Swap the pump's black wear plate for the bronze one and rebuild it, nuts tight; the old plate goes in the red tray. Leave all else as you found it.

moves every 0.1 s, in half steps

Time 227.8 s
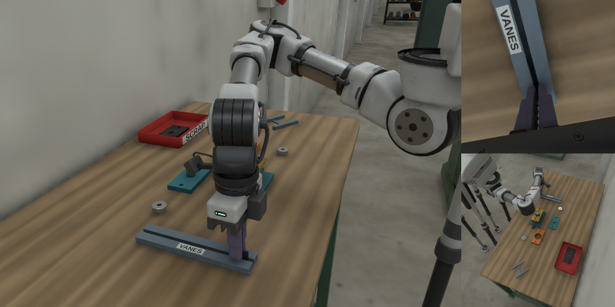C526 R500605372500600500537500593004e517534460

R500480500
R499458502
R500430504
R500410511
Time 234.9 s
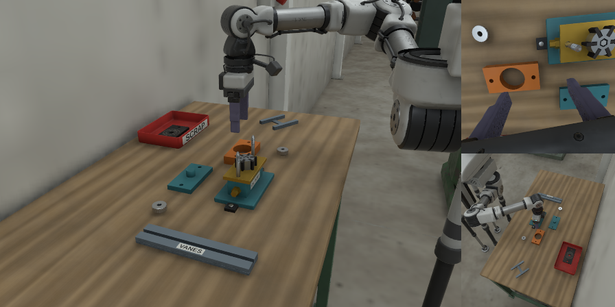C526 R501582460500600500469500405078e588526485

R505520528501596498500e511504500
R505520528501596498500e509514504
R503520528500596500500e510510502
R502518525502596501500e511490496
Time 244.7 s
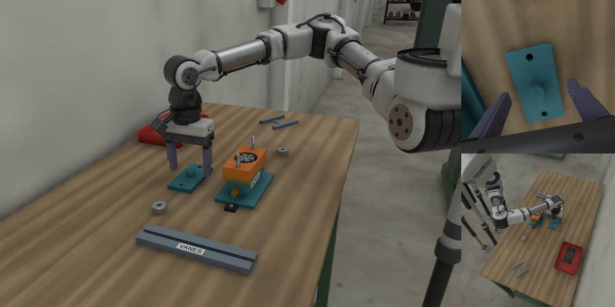C526 R472605442500600500407500536078e552534483

R500526500
R500514500
hold
hold
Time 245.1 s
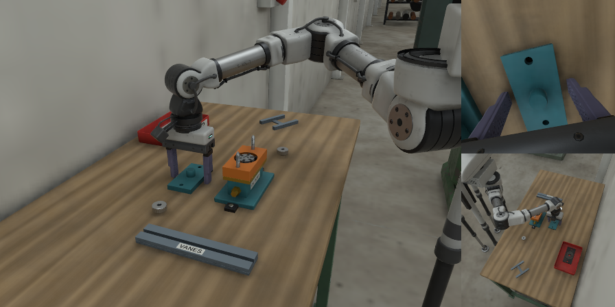C526 R472609442500600500407500537078e552536483

R500500500500500500460
R500500500500500500460
R500500500500500500460
R500500500500500500460
R500500500500500500460
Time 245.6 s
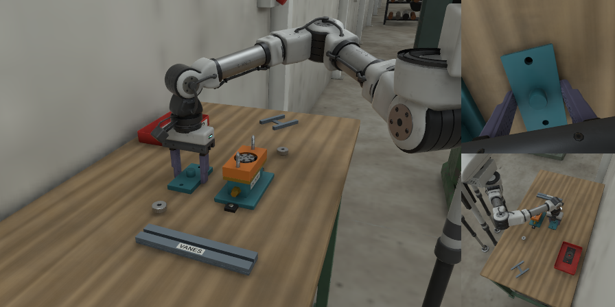C526 R472609442500600500407500537060e552536483

R500500500500500500490
R500496500500500500490
R500476500500500500490
R500452500
R500418500
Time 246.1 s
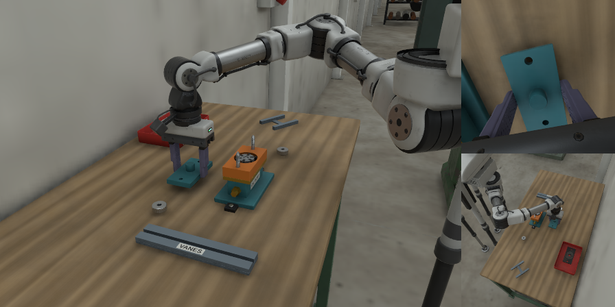C526 R472603442500600500407500537060e552534483

R504396500e512460492
R513384495e521454492
R528388491
R554404482
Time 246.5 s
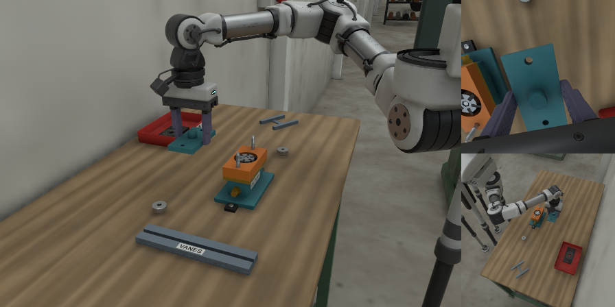C526 R474584441500600500407500537060e556525481

R577422475e556480507
R594444470e563506517
R602464469e568508515
R599484470
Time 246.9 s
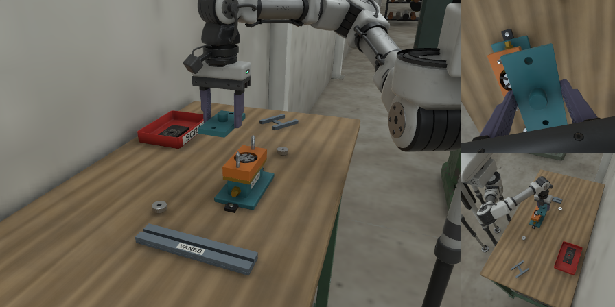C526 R494571435500600500407500537060e569523483

R587500471
R557518480498498499500
R526530490
R507524499
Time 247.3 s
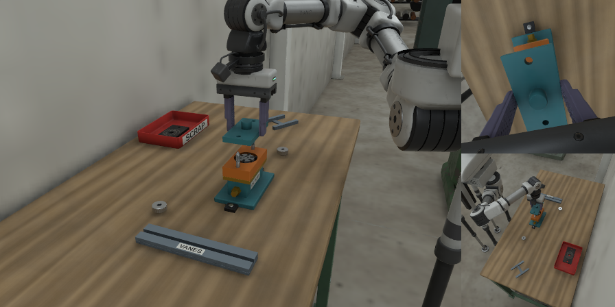C526 R504576431500600500407500536060e578524484

hold
hold
hold
hold
R498506499
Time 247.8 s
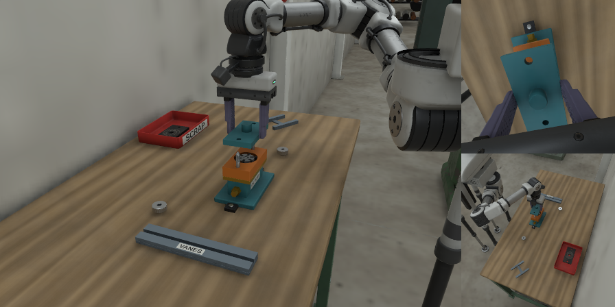C526 R504576432500600500407500536060e578524485

R499514497
R501520498
R500518500
R500518500
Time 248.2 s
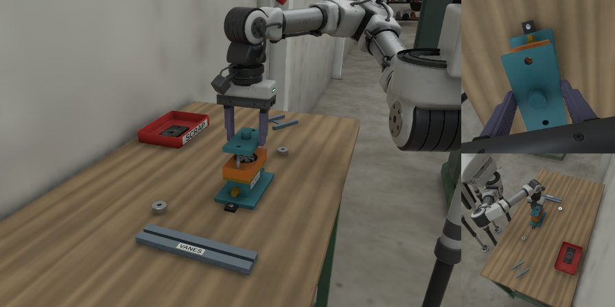C526 R504581431500600500407500536060e578526485

R500522500
R502526501e496516505
R500528500
R500524500
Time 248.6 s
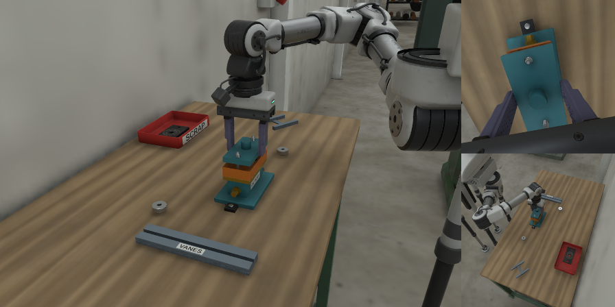C526 R504587431500600500407500536060e577529486

R500518500
hold
R502500501
R502498501500502500500
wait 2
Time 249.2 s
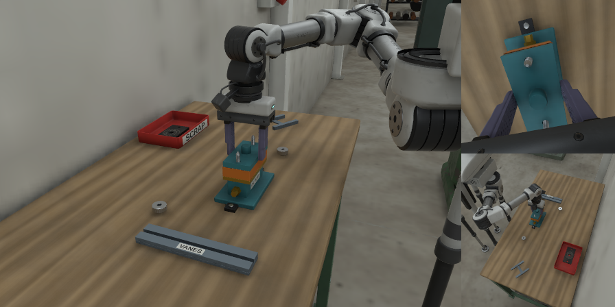C526 R504589431500600500407500536060e577529486

hold
R500502500500500500512
hold
hold
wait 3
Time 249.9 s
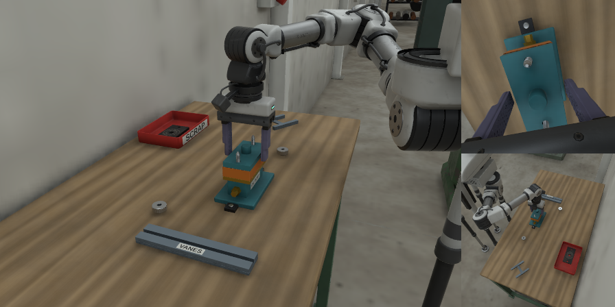C526 R504589431500600500407500536072e577529486

R500488500500492500474
R500468500500480500500
R507450514500460500500
R521444536500440500500
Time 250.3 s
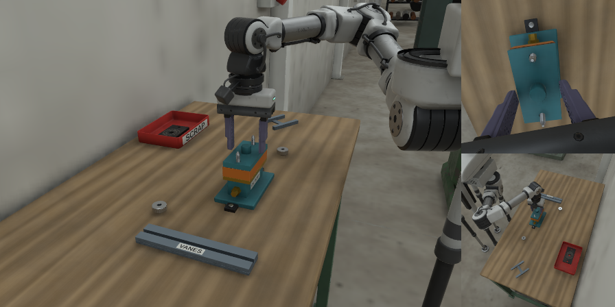C526 R505583432500600500403500523051e578529486

R536454562500422500500
R548476585500410500500e585536505
R553494596500404500500e599522494
R554502599500402500500e607500482
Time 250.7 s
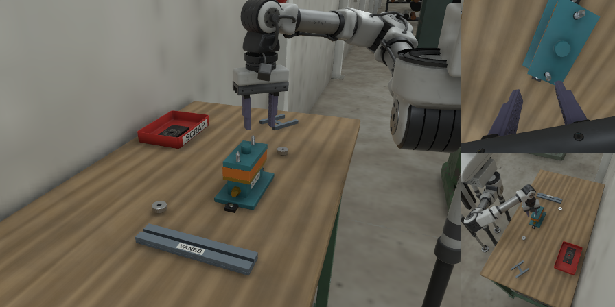C526 R513577448500600500406500465046e594535487

R555506597500402500500e600498477
R554516594502404501500e590504475
R550536588502404501500e574534482
R542560578502402501500e559538485
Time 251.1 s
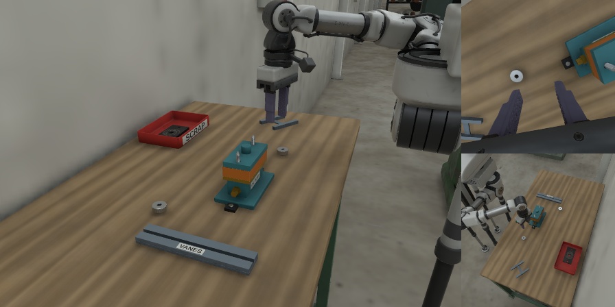C526 R524581466500600500449500414046e612537482

R531578558501408498500e543542491
R520586538501420498500e530546496
R512578518502438501500
R503562508502458501500
